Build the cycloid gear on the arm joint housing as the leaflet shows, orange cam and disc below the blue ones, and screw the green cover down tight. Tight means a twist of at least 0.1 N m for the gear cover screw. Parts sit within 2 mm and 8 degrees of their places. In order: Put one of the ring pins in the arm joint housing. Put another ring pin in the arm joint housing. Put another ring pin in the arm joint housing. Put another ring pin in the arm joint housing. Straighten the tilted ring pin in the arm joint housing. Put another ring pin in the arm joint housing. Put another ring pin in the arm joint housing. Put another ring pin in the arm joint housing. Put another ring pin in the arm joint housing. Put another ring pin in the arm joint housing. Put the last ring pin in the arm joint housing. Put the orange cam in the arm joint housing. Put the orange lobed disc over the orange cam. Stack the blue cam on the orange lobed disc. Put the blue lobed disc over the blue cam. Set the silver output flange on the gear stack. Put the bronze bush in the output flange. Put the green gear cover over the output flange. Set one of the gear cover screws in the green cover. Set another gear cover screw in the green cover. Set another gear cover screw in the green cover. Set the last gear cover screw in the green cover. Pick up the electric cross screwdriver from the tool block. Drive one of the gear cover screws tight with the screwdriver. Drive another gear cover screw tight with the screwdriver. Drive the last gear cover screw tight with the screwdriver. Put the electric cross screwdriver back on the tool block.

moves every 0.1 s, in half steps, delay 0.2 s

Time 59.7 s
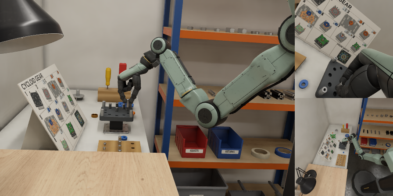C514 R486580563500600500400500506000t520542648i522568650m508554576r487552568e568576523

hold
hold
hold
R501502498500500503500
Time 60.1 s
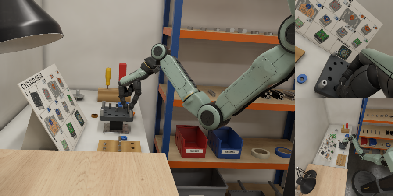C514 R487585565499600500400499506000t520542648i522568650m508554576r487552568e570577522

R501504498499500504500
R502510501
R500514500
R500518500
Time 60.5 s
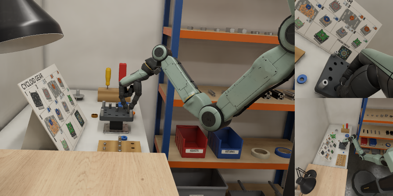C514 R487586565498600500400498506000t520542648i522568650m508554576r487552568e571578521

R500518500
R500512500
hold
hold
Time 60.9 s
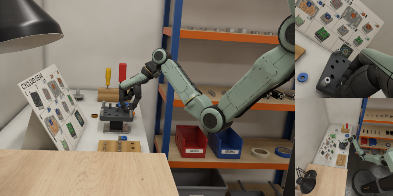C514 R487590565498600500400498506000t520542648i522568650m508554576r487552568e572580520

Rt501506498i501494498
Rt501500500i500499500
Rt500499500i500501500
hold
R500500500t500499500i500501500
Ri500501500
Rt500495500i499505500m500500501r500500501
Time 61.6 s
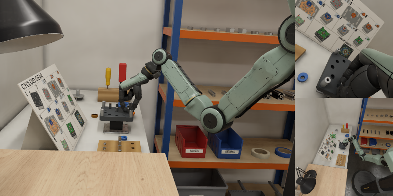C514 R487590565498600500400498506002t520540648i522569650m508554576r487552568e572580520

Rt500495500i499507500m500501504r500498505
Rm500498508r500499506
Rm500498509r500499506
R500490500r500499506
R500472500r500498505
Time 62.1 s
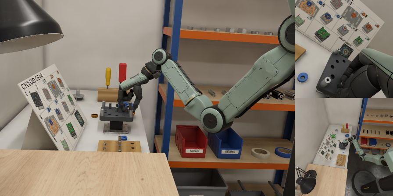C514 R487590565498600500400498506011t519535648i521576650m508554580r487551572e572580520

R499456492m499500503r500498504
R499446476
R497456455m500500503
R493482431
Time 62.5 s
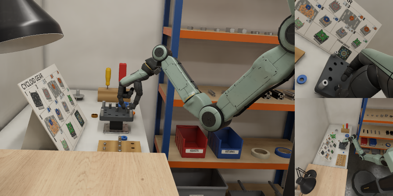C514 R487584564497600500400497506011t519535648i521577650m508552587r487549579e571578522

R491508414500500497500
R490526406
R490538406
R492544407500498497500
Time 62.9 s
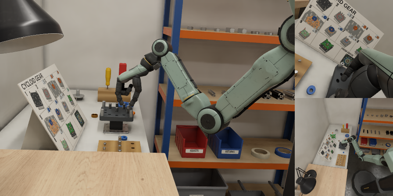C514 R485579550498600500400498506011t519535648i521577650m508552590r487548580e569580516

R492550413
R492556420498500499500
R494558439
R498554468
